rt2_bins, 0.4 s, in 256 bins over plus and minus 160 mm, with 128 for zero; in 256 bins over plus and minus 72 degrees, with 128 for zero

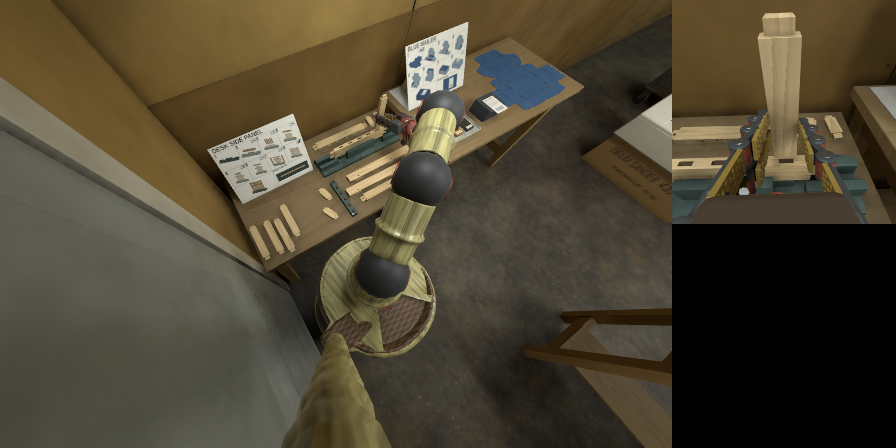R 600 -631 205, 90 -13 -42, -14 -99 1, 33. Base. Camera 22 146 1041, 30 -25 -92, -63 -77 0

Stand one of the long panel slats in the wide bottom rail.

0 129 128 120 128 128 128 209 128 128 128
